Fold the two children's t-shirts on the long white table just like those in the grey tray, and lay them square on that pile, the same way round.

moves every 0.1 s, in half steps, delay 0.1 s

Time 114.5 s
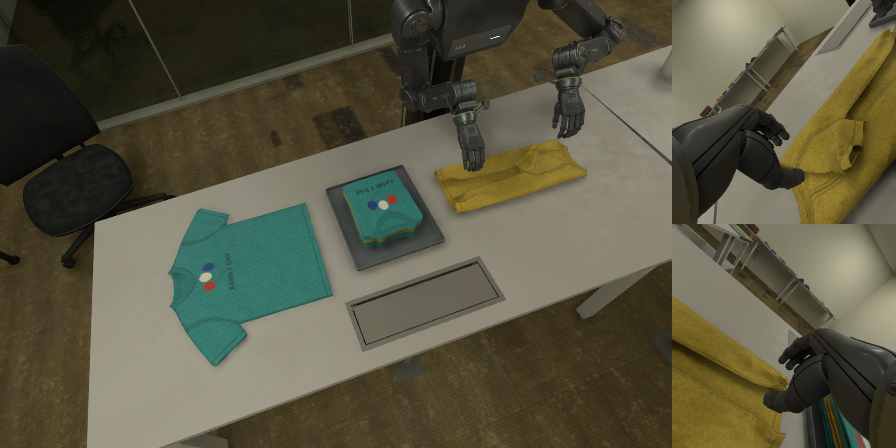C557 R581723441505597475517475405041t513513605i518566605m503566605r490566602l477568592e548730530 L647719465501598481501519598041t513487604i518434605m503434605r490434602l477432591e699699546

hold
hold
hold
hold
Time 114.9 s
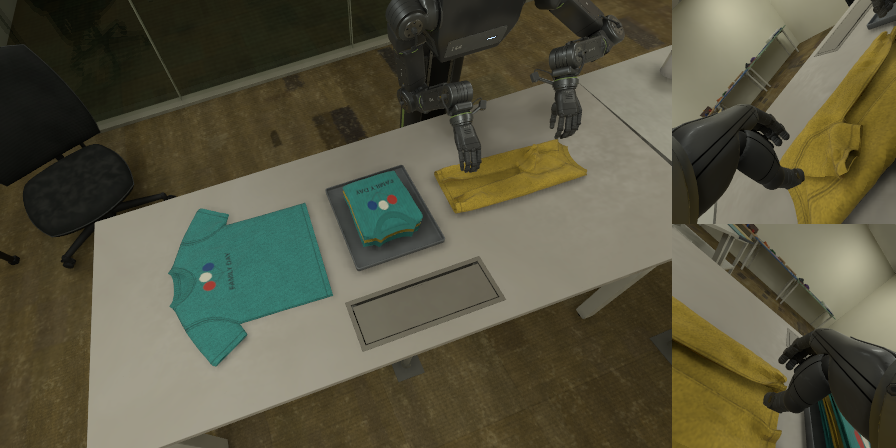C557 R579723441506597475517475405041t513513605i518566605m503566605r490566602l477568592e548730530 L646719465501598481501519598041t513487604i518434605m503434605r490434602l477432591e699699546

hold
hold
hold
R500498502498496500500e487502494 L496498498500502500500
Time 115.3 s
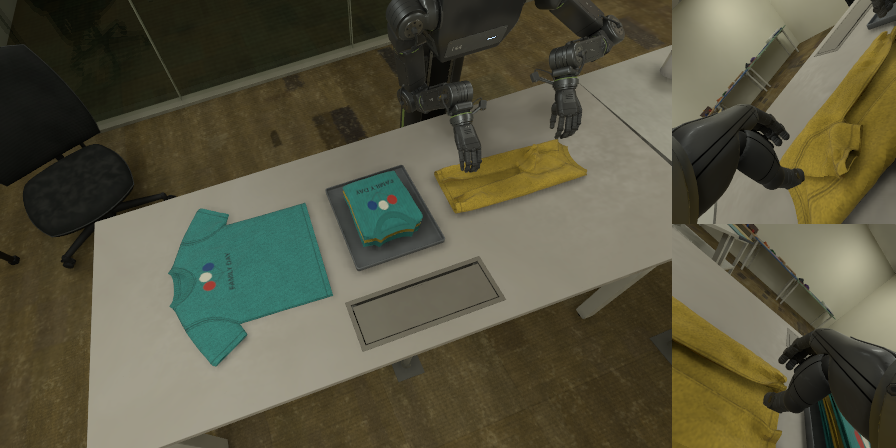C557 R579723441506597475517475405041t513513605i518566605m503566605r490566602l477568592e548730530 L645719465501598481501519598041t513487604i518434605m503434605r490434602l477432591e699699546

R500498500496494499500e473504490 L493498493500506500500
R502496500494490497500e461506487 L489498489502508500500
R502496500494486497500e454506484 L486498484502512500500
R502496500492484497500e440506480 L484498480502514498500
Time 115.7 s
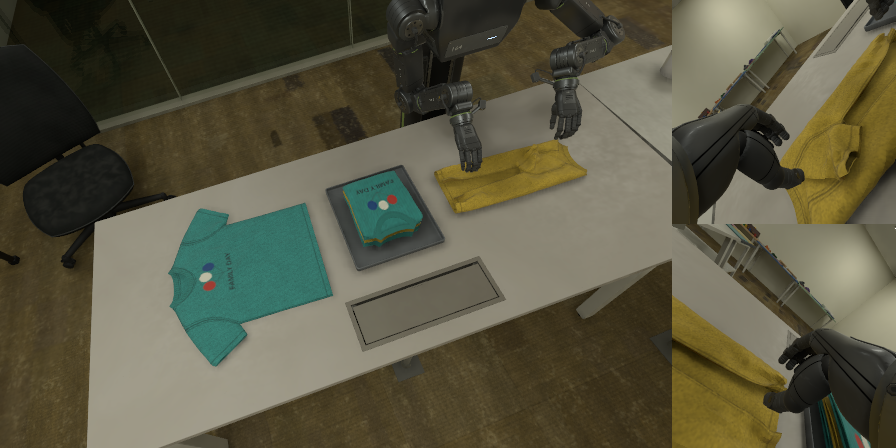C557 R580723441507596474520473406041t513513605i518566605m503566605r490566602l477568592e545730529 L645719464501598481504519598041t513487604i518434605m503434605r490434602l477432591e699699545

R502496500490480497500e425504474 L481498475502516498500
R504494501489476495500e409500470 L476498471504520499500
R502494500487470494500e399494469 L472498466504524501500
R502494500485466494500 L465498461506528501500
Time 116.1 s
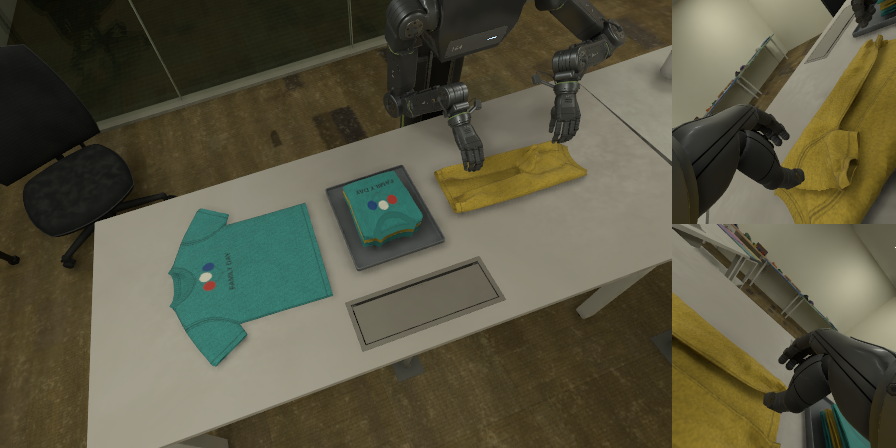C557 R581722441511595470529468410041t513513605i518566605m503566605r490566602l477568592e534731525 L642719460500599483512517598041t513487604i518434605m503434605r490434602l477432591e698699541

R500496502485462494500 L461498457506532499500
R500496502485458494500 L454498452506536499500
R498496502487454494500e398470475 L446498449506538499500
R494498503492454497500 L440498448506538499500
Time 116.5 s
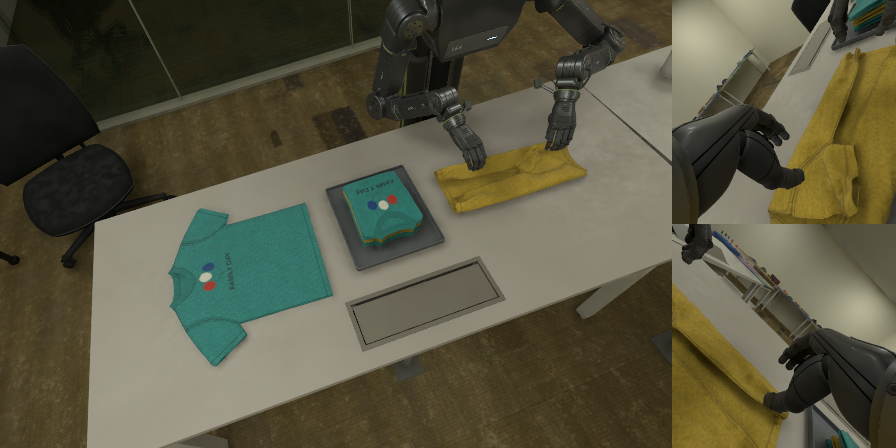C557 R581721440520592465545460420041t513513605i518566605m503566605r490566602l477568592e519729521 L636719453497599487529513595041t513487604i518434605m503434605r490434602l477432591e695699532

R489498505500456502500 L434498449506538499500
R485498506503458506500 L428498448504536499500
R483498508507458509500 L426500450504536499500
R478498511507460509500 L422504452504534499500
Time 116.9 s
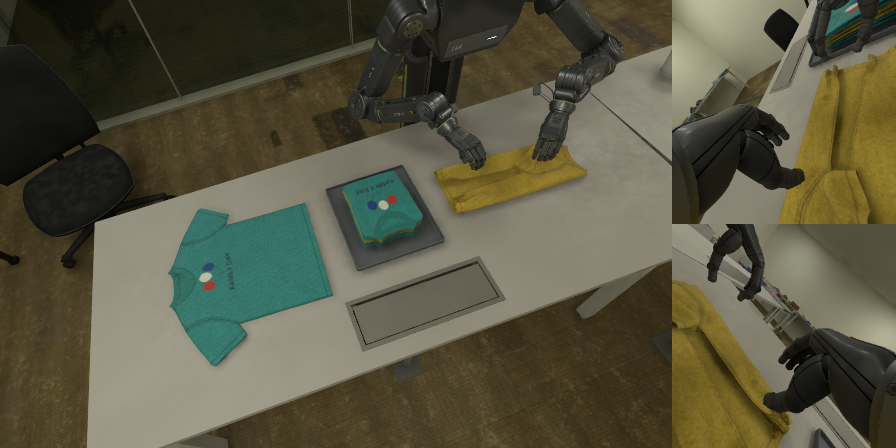C557 R580721441528591469564458435041t513513605i518566605m503566605r490566602l477568592e503723514 L626719444496600492548509587041t513487604i518434605m503434605r490434602l477432591e689699520

R474498513507460509500 L423504454502532498500
R470498514507462509500 L425506458502528496500
R470498514507466509500 L428506463502526498500
R470500516507470507500 L432508467502524498500
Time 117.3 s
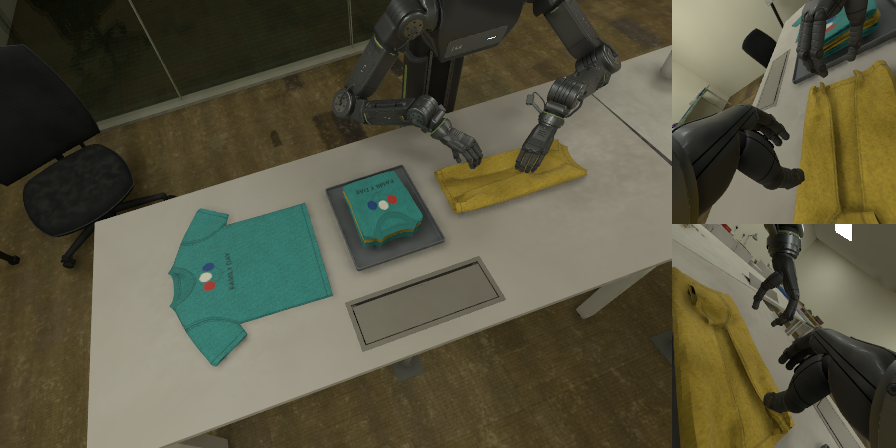C557 R577721443529593479579464450041t513513605i518566605m503566605r490566602l477568592e491714506 L614720436496600495564507577041t513487604i518434605m503434605r490434602l477432591e680698508

R472500515505472507500 L437506472500522498500
R474500515503476506500 L446506477500518498500
R478500513503480504500 L454504480500514498500
R482500512503484504500 L462504485500512500500
